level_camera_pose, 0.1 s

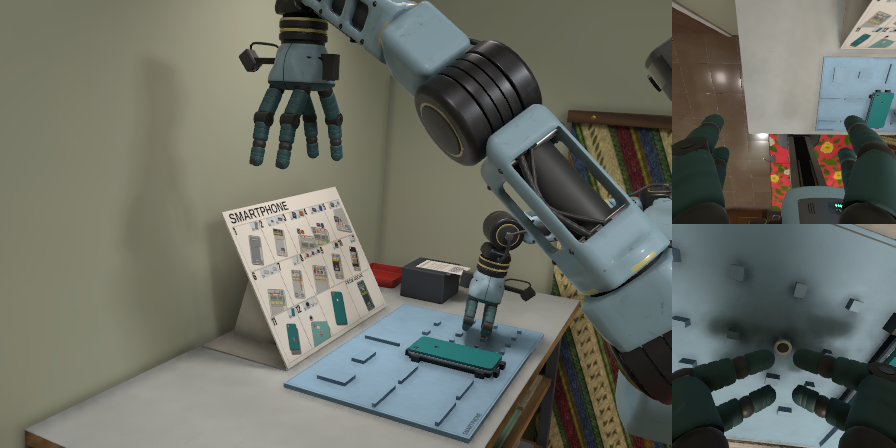R 299 476 1256, -16 99 4, -24 0 -97, 14, tips 19 -15 109, 19 15 109, -19 15 108, -19 -15 109. L -42 87 842, 0 100 0, 48 0 88, 112, tips 19 66 131, 19 -66 131, -19 -66 131, -19 66 131. Base. Camera 497, 1 21 98, 100 -5 0
R575619564484599504476500403014t500500500i500500500m500500500r500500500 L489522460500600500548500588112t500500500i500500500m500500500r500500500 B500500500

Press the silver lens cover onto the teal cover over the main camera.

R575621564484599504476500403014i500500499
